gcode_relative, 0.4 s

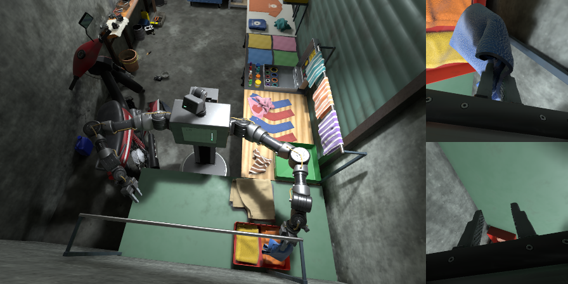R 515 -342 1008, 45 42 -78, -87 0 -50, 45. L 708 499 1110, 62 -18 -77, 78 0 63, 13. Base. Camera 769 123 2278, -48 -3 -88, -9 100 2

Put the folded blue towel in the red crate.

T2 G91 G1 X23.6 Y20.8 Z-12.1 A0.0 B-1.9 C0.1 S7.3
